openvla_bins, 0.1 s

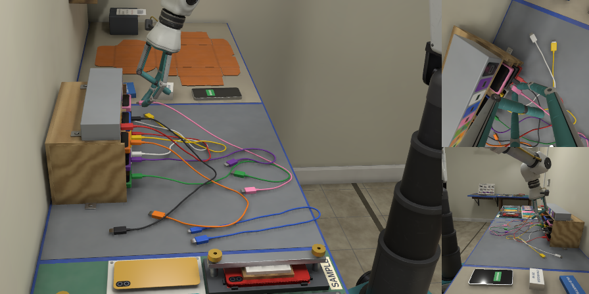R -195 -119 1412, -37 85 37, 92 27 29, 37, tips 0 53 154, 10 4 201, -10 4 201. Base. Camera 1596, 5 -86 -50

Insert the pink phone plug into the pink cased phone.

128 128 128 128 128 128 55 128 128 128 128 128 128 128 128 128 128 128 128
